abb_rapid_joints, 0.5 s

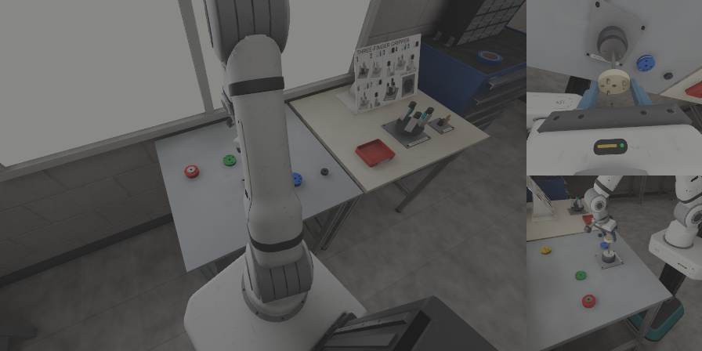R joints 26 26 119 -18 56 -25, 374 -217 160, -42 -9 -90, 21 -98 0, 57. Torso joints 532. Camera -19 103 755, 46 -38 -80, -64 -77 0
MoveAbsJ [25.8,26.1,119.2,-18.3,56.4,-25.1], vmax, fine, tool0;
g_MoveTo 56.5;
Set_torso [531.8];

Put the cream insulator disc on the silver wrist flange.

MoveAbsJ [25.8,31.2,119.8,-19.6,51.1,-22.9], vmax, fine, tool0;
g_MoveTo 45.0;
